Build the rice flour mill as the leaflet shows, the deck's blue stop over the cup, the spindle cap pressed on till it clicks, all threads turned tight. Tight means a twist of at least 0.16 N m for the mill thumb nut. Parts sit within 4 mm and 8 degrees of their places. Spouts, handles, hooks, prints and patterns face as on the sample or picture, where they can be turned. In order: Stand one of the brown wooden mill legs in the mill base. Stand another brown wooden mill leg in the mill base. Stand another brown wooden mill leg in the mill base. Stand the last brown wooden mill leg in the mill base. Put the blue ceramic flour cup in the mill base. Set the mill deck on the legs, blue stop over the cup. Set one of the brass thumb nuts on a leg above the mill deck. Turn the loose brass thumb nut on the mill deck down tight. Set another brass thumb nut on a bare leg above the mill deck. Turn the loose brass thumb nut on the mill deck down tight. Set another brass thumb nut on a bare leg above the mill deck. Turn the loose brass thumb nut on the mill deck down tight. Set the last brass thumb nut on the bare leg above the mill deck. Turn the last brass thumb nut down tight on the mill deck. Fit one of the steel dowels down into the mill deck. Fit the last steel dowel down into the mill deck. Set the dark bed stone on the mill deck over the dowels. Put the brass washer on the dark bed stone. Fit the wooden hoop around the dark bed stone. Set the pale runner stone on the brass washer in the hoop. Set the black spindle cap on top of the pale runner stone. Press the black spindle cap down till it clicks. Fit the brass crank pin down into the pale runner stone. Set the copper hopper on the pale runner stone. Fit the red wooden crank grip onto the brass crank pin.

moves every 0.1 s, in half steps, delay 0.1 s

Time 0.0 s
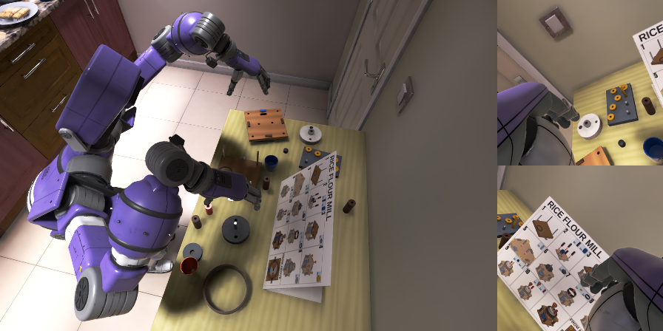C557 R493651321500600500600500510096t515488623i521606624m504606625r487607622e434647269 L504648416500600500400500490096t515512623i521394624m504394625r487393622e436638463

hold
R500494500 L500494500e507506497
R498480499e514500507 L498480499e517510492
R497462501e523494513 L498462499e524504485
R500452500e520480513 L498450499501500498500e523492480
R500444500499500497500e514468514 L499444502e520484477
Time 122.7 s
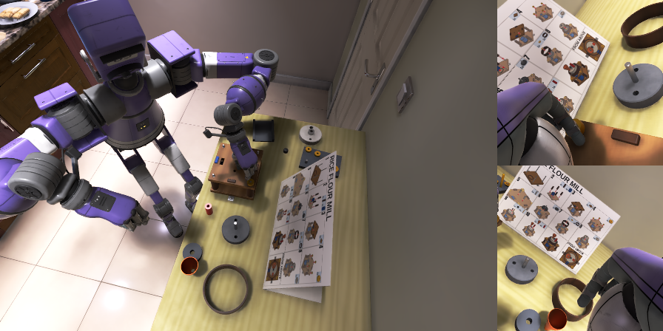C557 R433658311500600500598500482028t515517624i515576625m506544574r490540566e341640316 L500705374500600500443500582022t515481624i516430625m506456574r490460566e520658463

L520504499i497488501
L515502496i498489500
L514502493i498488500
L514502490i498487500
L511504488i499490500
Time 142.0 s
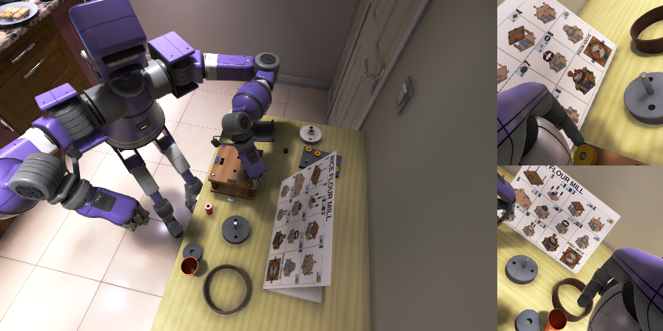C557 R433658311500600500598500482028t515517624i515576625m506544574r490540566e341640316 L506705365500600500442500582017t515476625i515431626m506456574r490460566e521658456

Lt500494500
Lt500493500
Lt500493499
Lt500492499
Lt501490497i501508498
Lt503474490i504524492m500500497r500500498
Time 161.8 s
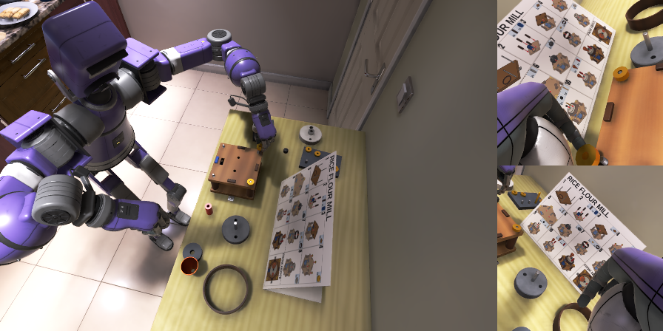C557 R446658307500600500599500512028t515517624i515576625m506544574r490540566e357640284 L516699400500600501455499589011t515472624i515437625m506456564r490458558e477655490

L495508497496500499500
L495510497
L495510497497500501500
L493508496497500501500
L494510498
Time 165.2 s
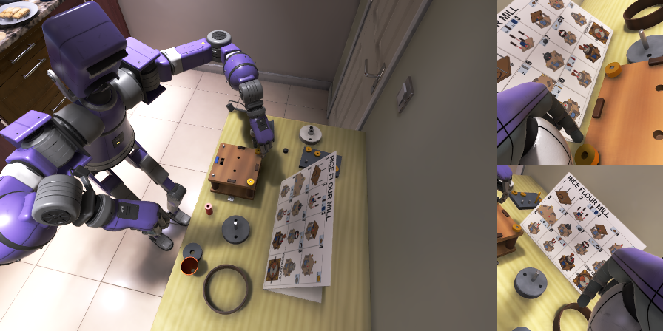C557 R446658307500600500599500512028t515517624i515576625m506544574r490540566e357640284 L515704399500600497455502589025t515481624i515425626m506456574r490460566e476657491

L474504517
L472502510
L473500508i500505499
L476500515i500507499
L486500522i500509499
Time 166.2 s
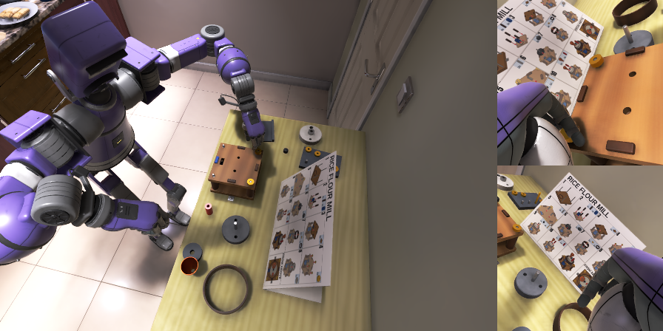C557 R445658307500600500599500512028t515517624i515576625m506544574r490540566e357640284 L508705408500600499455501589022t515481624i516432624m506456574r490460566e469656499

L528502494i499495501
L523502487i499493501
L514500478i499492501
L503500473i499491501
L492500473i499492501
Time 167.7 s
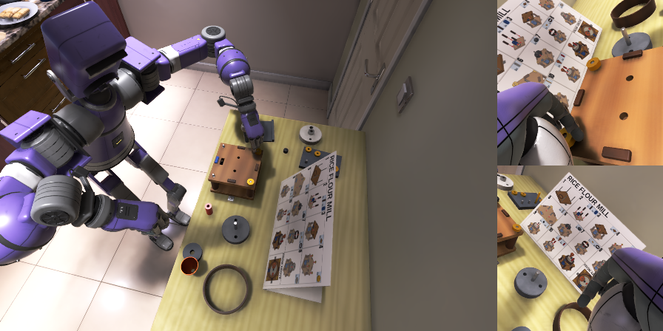C557 R445658306500600500599500512028t515517624i515576625m506544574r490540566e357640284 L507705407500600499456501590023t515481624i517429625m506456574r490460566e469656499

L532502509i498499500
L528502497i498496501
L522502486i498494501
L513500477i499495501
L503500473i499493501
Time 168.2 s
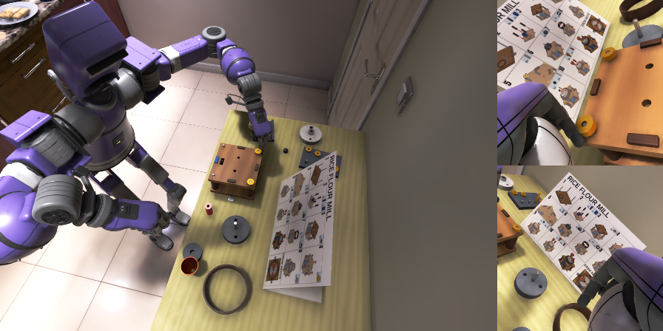C557 R446658307500600500599500512028t515517624i515576625m506544574r490540566e357640284 L514705408500600500455500589022t515481624i515432625m506456574r490460566e471657497

L492500473i500493500
L481500475i500494500e508492491
L472500481e503494495
L470498492
L471500504i502504500
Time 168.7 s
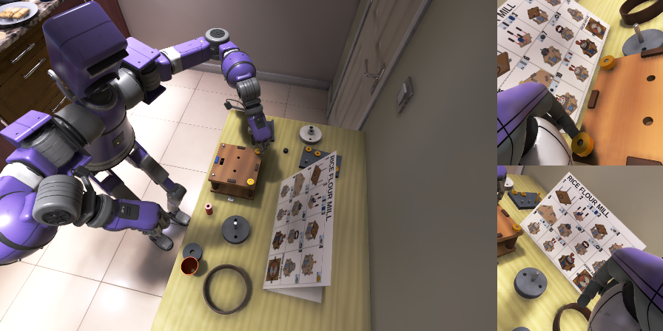C557 R446658306500600500599500512028t515517624i515576625m506544574r490540566e357639284 L511705402500600500455500589028t515480624i513420625m506456574r490460566e474657494

L476500515i502506500
L486500522i502508500
L495500526i501510499
L507502529i500510499
L518502527i499509499
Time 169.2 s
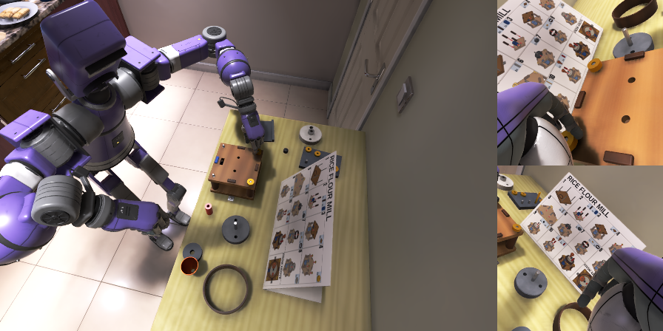C557 R445658306500600500599500512028t515517624i515576625m506544574r490540566e357640284 L507705405500600499455501590027t515481624i517422626m506456574r490460566e471656497

L518500519
Li498499500
Li498497500
Li498496501
Li498495501
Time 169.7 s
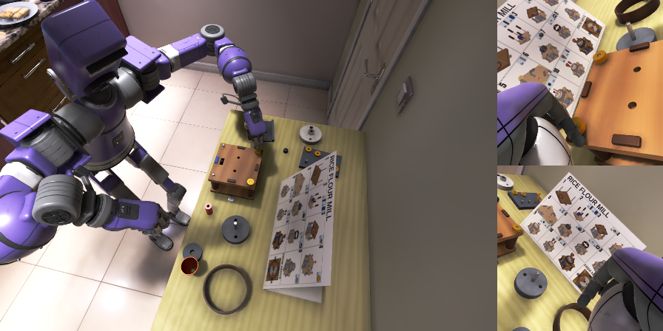C557 R446658307500600500599500512028t515517624i515576625m506544574r490540566e357640284 L509705409500600500455500589022t515481624i516432624m506456574r490460566e469656499

L504502501i499494501
L512502501i499494501
L514502500i499493501
L514500497i499492500
L512500496i499491500
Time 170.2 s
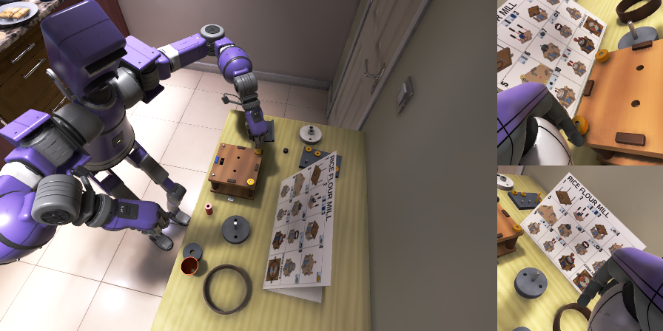C557 R445658307500600500599500512028t515517624i515576625m506544574r490540566e357640284 L511705409500600500455501589022t515480624i515430625m506456574r490460566e469656499

L512502493i499491500
L511502491i499490501
L509502489i500491501
L506500487i500492501
L504500486i501495500
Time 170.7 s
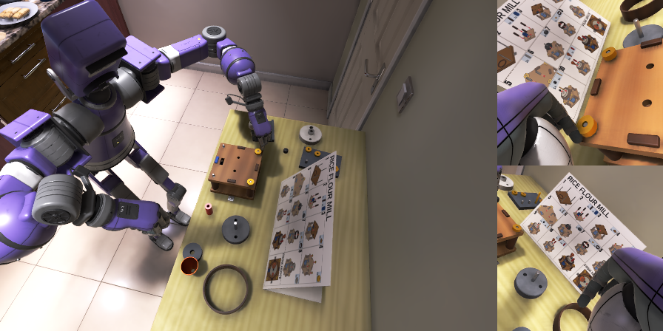C557 R446658307500600500599500512028t515517624i515576625m506544574r490540566e357640284 L514705408500600499455501589025t515480624i514424626m506456574r490460566e471656497

L503500485i501497500
L499500487i501500500
L496500488i501501500
L494500487i501502500
L492500487i501503500
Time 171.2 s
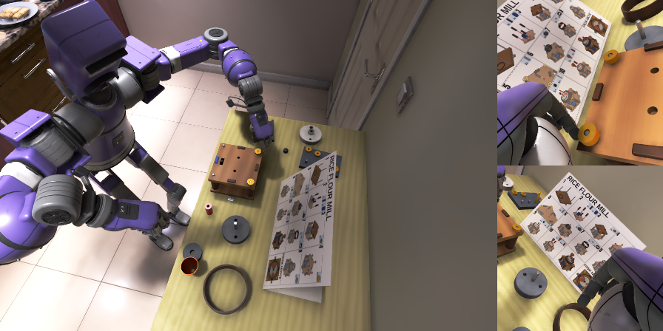C557 R446658307500600500599500512028t515517624i515576625m506544574r490540566e357640284 L514705405500600500455500589027t515481624i514421626m506456574r490460566e473657494

L491500489i501504500
L489500491i501505500
L487500494i501506500
L484500494
L485500497i502508499
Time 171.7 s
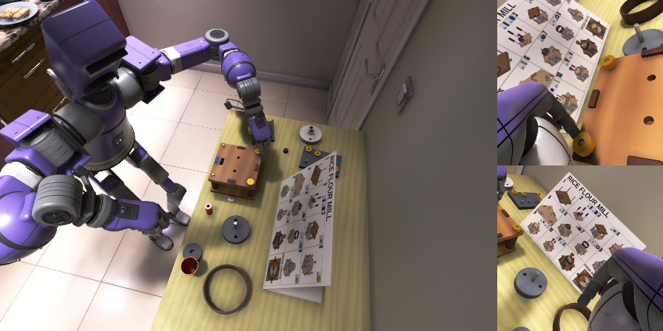C557 R446658306500600500599500512028t515517624i515576625m506544574r490540566e357640284 L512705402500600500455501589028t515481624i514420626m506456574r490460566e474657494

L486500500i502509499
L486500503i501510499
L487500506i501511499
L487500508i501511498
L491500511i500511498
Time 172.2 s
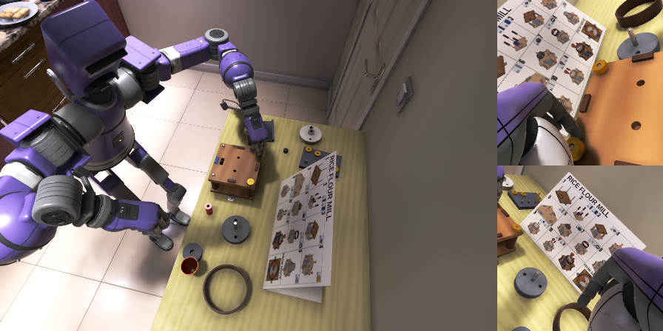C557 R446658306500600500599500512028t515517624i515576625m506544574r490540566e357640284 L509705402500600499455501589027t515481624i516422626m506456574r490460566e473657495

L494500513i499510498
L496500514
L497500515
L502500516i499502500
L504500512i499500501
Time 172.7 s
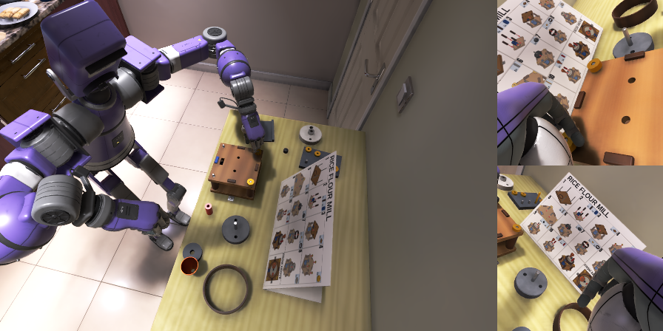C557 R446658307500600500599500512028t515517624i515576625m506544574r490540566e357640284 L507705405500600500455500589021t515481624i516432624m506456574r490460566e471656497

L506500513i499497501
L507500512i499495501
L508500510i499495501
L509500508i499494501
L512502508i499494501
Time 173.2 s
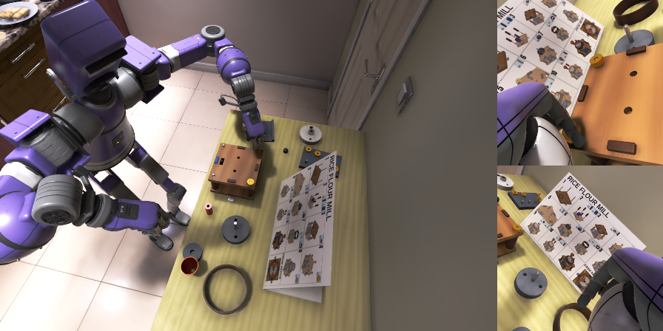C557 R445658307500600500599500512028t515517624i515576625m506544574r490540566e357640284 L508705407500600499455501589022t515480624i516431625m506456574r490460566e469656499

L516502506i499493500
L515502503i498492500
L513502502i498491500
L514502500i498489501
L515502496i498489501
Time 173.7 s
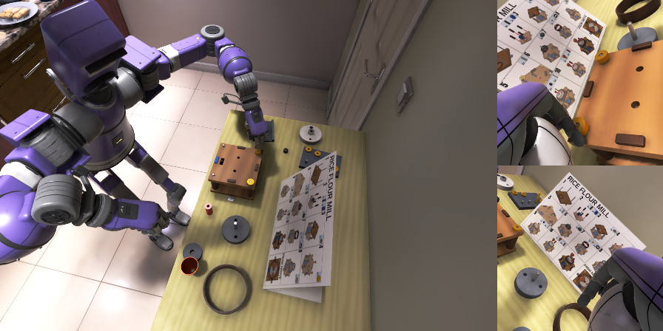C557 R445658307500600500599500512028t515517624i515576625m506544574r490540566e357640284 L511705409500600499455501589022t515480624i516431624m506456574r490460566e469656498

L514502493i498489501
L511502491i499490501
L508502488i499490501
L504502486i500491500
L503502488
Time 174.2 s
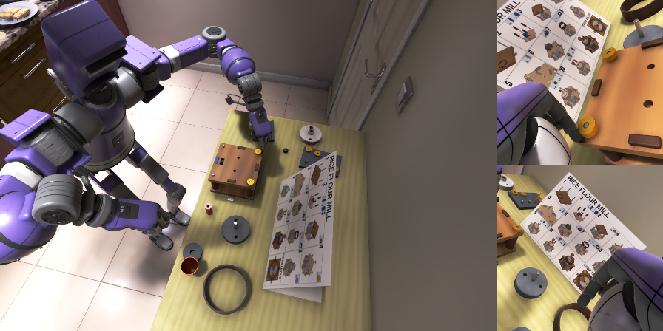C557 R446658307500600500599500512028t515517624i515576625m506544574r490540566e357640284 L514705407500600499455501589027t515481624i513420626m506456574r490460566e471657496

L501500488i501499500
L499500487i501501500
L498500489i501504500
L497500491i501505500
L494500491i501505500
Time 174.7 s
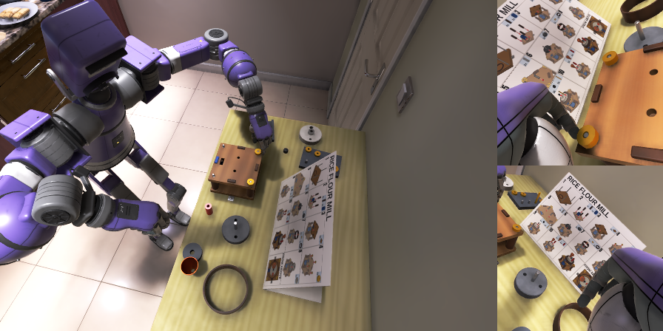C557 R446658307500600500599500512028t515517624i515576625m506544574r490540566e357639284 L514705404500600500455500589028t515481624i514420625m506456574r490460566e473657494

L489500491i501505500e504492498
L488500489i501505500
L490498493i502506500
Li502507500
Li502509500
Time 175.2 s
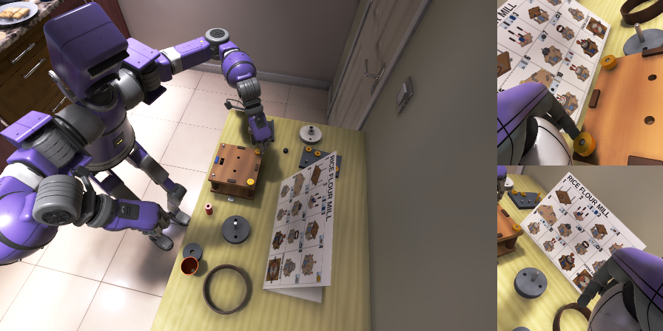C557 R446658306500600500599500512028t515517624i515576625m506544574r490540566e357640284 L513705402500600499455501589027t515481624i514421626m506456574r490460566e474656493

hold
Li502510499
L492502502
L487502501i502511498
L484500502
L484500502i501512498
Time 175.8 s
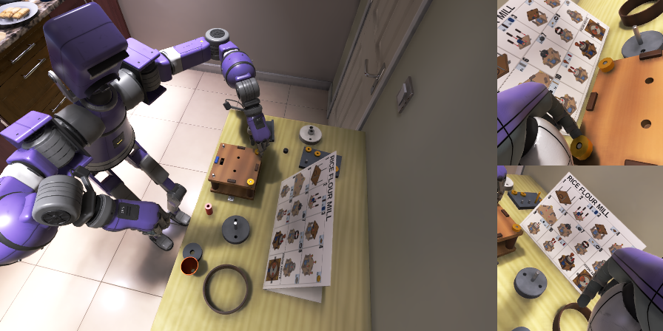C557 R446658306500600500599500512028t515517624i515576625m506544574r490540566e357640284 L512705402500600499455501589027t515481624i515422626m506456574r490460566e474656494

L485500504i501513498
L483502508i502514498
L483502511i502515498
L485502512i502517498
L490500515i501516497
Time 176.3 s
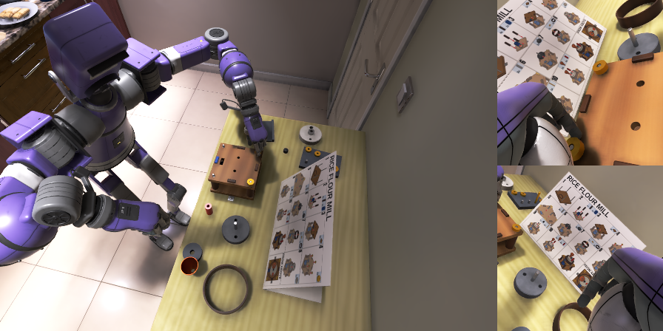C557 R446658306500600500599500512028t515517624i515576625m506544574r490540566e357640284 L508705402500600499455501589025t515481624i516425625m506456574r490460566e473656495

L496500517
L500500514i500502500
L499502512i499491502
L499500512i498489502
L502500511i499491501
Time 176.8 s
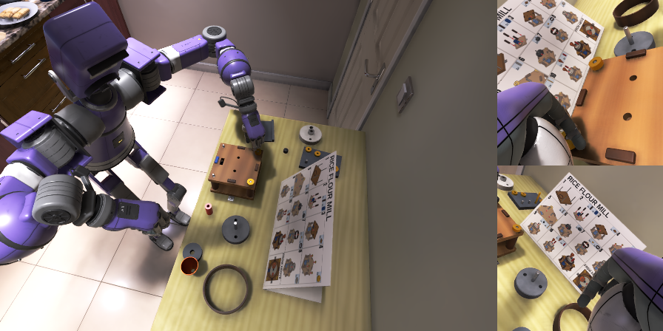C557 R446658307500600500599500512028t515517624i515576625m506544574r490540566e357640284 L507705405500600500455501589020t515481624i516435624m506456574r490460566e471656497

L508500510i499492501
L511502509i498493501
L513502509i498492501
L516502508
L517502507i497491501
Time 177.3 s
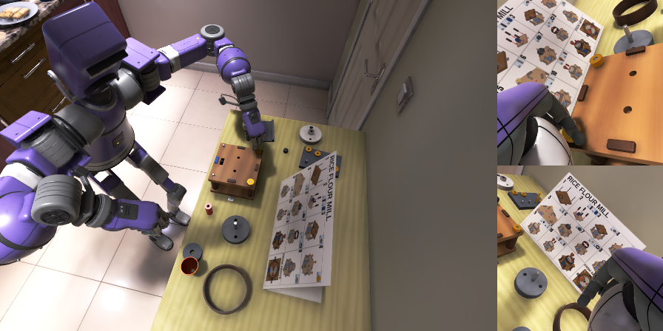C557 R445658307500600500599500512028t515517624i515576625m506544574r490540566e357640284 L508705408500600499456501590023t515481624i516429625m506456574r490460566e469656499

L518502505
L521504504i496489501
L522504500
L516502494i498489500
L513502492i498488500
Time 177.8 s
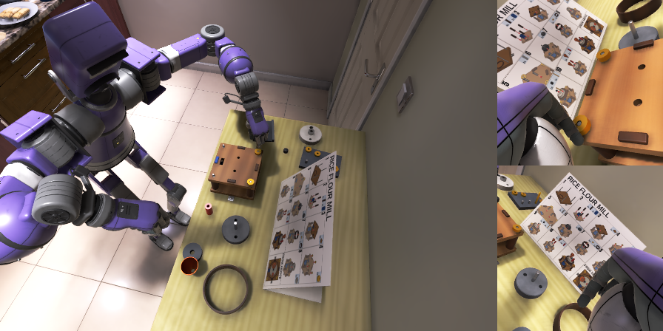C557 R446658307500600500599500512028t515517624i515576625m506544574r490540566e357640284 L512705409500600499455501589023t515481624i514429626m506456574r490460566e470656498

L509502489
L508500488i500492500
L506500484i500493500
L506500484i501497500
L502500489i501502500
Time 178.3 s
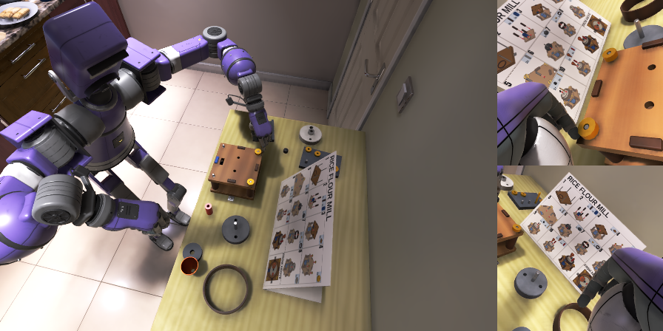C557 R446658307500600500599500512028t515517624i515576625m506544574r490540566e357640284 L514705406500600500455500589029t515481624i513417626m506456574r490460566e472656495

L499500490i501505500
L496500488i501507500
L495500489i501507500
L491500489i501506499
L488500489i502506499
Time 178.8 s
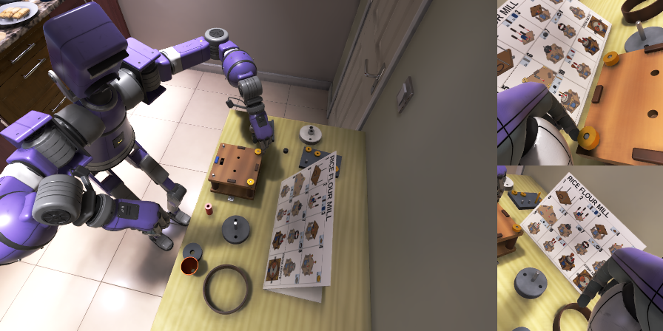C557 R446658307500600500599500512028t515517624i515576625m506544574r490540566e357640284 L514705404500600500454500589027t515481624i514422626m506456574r490460566e473657494

L487500491i502507499
L484500494
L482500495i502508500
L481500497i503509500
L481500499i503511499
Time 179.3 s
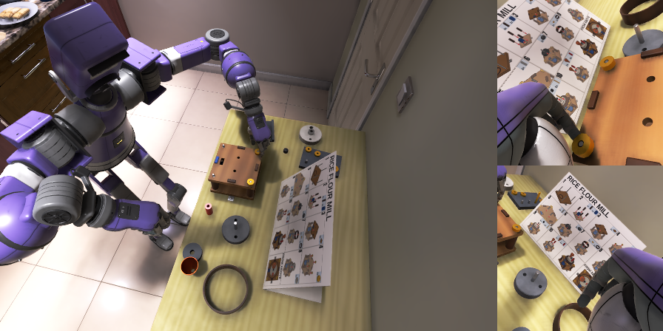C557 R446658307500600500599500512028t515517624i515576625m506544574r490540566e357640284 L512705402501600499454501589028t515481624i513420626m506456574r490460566e474657494

L483502503i502513499
L486502507
L486502510i501514498
L489502512i501514498
L496500514i500511498
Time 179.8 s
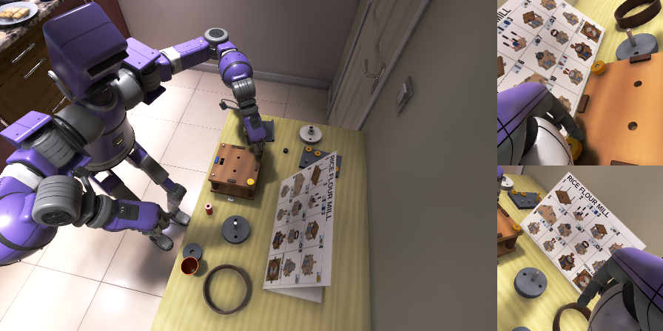C557 R446658306500600500599500512028t515517624i515576625m506544574r490540566e357640284 L508705402500600499455501589025t515481624i516426626m506456574r490460566e473657495

L497500515
L498500513i499501499
L499502512i499498500
L502500511i499492501
L504500512i499492502
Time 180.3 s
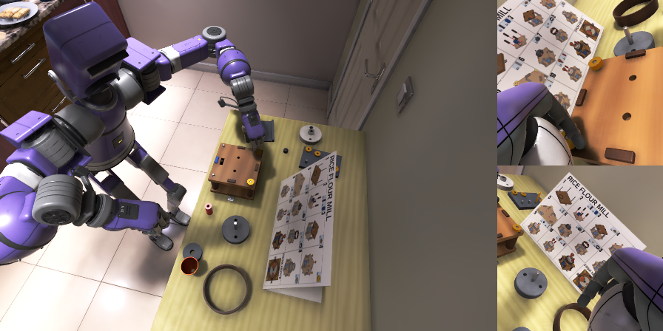C557 R446658307500600500599500512028t515517624i515576625m506544574r490540566e357640284 L507705405500600500455501589020t515481624i516435624m506456574r490460566e471656497

L507500512i499492502
L509502508i499492501
L512502508i498493500
L512502508i498492500
hold
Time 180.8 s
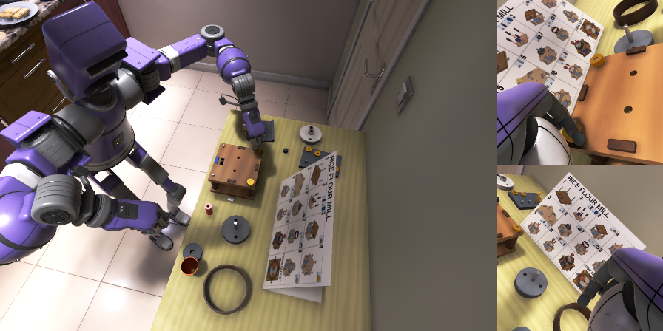C557 R445658307500600500599500512028t515517624i515576625m506544574r490540566e357640284 L508705408500600499455501590023t515480624i516430625m506456574r490460566e469656499

Li497491501
Li497490501
hold
L507500500i496489500
L507494500
L508488498i496489500
L508482498i497489500
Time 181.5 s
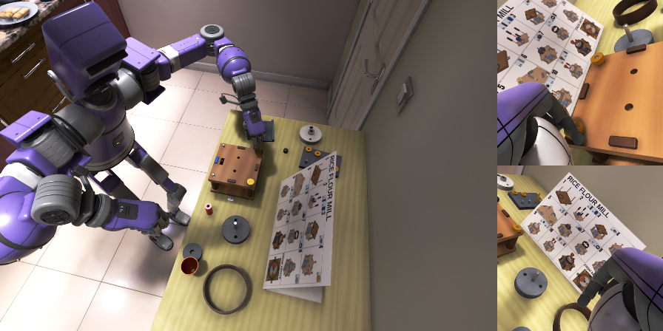C557 R445658307500600500599500512028t515517624i515576625m506544574r490540566e357640284 L508704409500600500456500590024t515481624i515428625m506456574r490460566e469656499

L508482491500496500500i497489500
L511492483500490500500i498491500
L513498473500484500500i501502500
L516500465500478500500i502507500
L519500465500478500500i502508500
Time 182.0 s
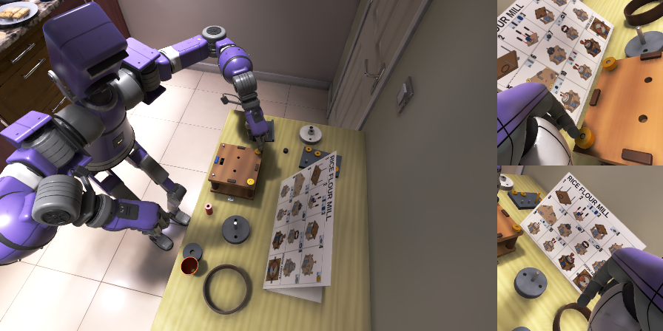C557 R446658307500600500599500512028t515517624i515576625m506544574r490540566e357640284 L511702405500600500450500586029t515481624i513418625m506456574r490460566e472656496

L516502470500482500500
L511500481498488499500e514496478
L504500491
hold
hold
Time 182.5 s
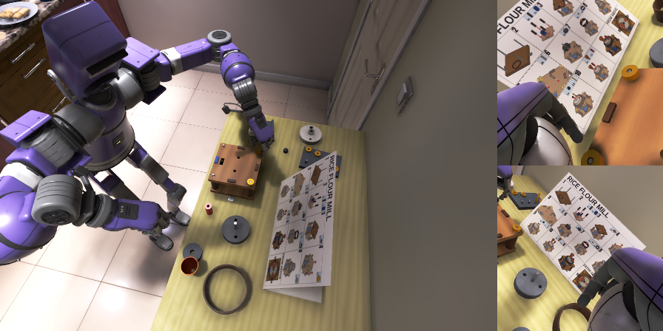C557 R446658307500600500599500512028t515517624i515576625m506544574r490540566e357640284 L514702399500600499438501579025t515481624i515425625m506456574r490460566e477656490

hold
L502510501503498499500
L499518502
L499518502502500501500
L499514502
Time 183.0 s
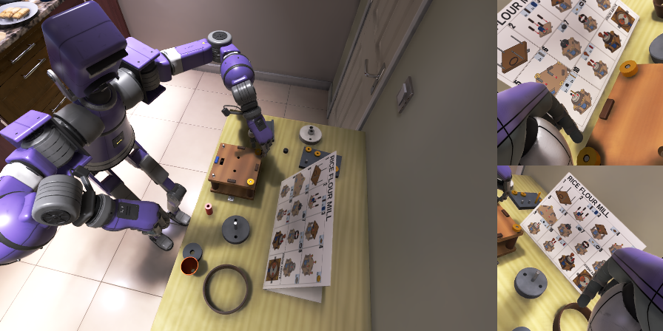C557 R446658307500600500599500512028t515517624i515576625m506544574r490540566e357640284 L514704399500600500438500578025t515481624i515425625m506456574r490460566e477657490

hold
hold
hold
Lt500496500i500505500
hold
Lt500501500i500505500
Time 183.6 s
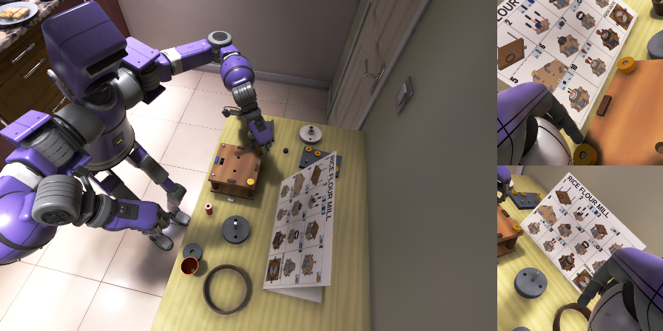C557 R446658307500600500599500512028t515517624i515576625m506544574r490540566e357640284 L514705399500600500438500578023t514480625i515428625m506456574r490460566e477657490

Li500505500
Li500505500
Lt502484497i502514496m500500499r500500499
Lt503468491i505529489m500500497r500500497
Lt505457481i508541478
Li506536480m500500497r500500497
